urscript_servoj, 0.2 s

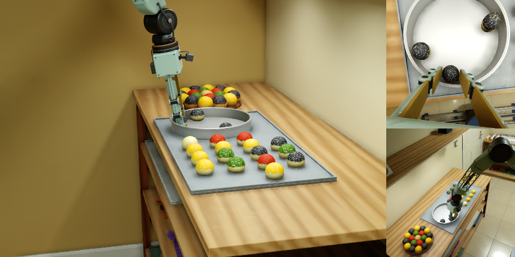R joints -21 56 94 -10 22 45, 868 295 48, 16 -1 -99, -26 -97 -3, 53. Torso joints 274. Base. Camera 520 -1830 630, 18 94 -28, 98 -19 -2
servoj([-0.3628, 0.9808, 1.6340, -0.1686, 0.3887, 0.7769])
rq_move(178)
set_torso([0.274])
set_base([0.000, 0.000, 0.0000])

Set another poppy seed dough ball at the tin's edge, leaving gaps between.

servoj([-0.3620, 0.9629, 1.6381, -0.1634, 0.4017, 0.7703])
